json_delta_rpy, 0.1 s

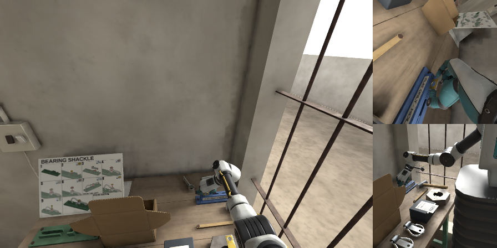R 585 -283 54, 28 -7 -96, 18 98 -2, 21, tips 16 21 106, 17 72 108, 6 43 70, -10 42 60, -22 41 54. Base. Camera 80 -29 789, 85 -24 -47, -27 -96 0

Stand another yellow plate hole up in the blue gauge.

{"arm": {"position": {"x": -4.9, "y": -1.3, "z": 11.6}}}
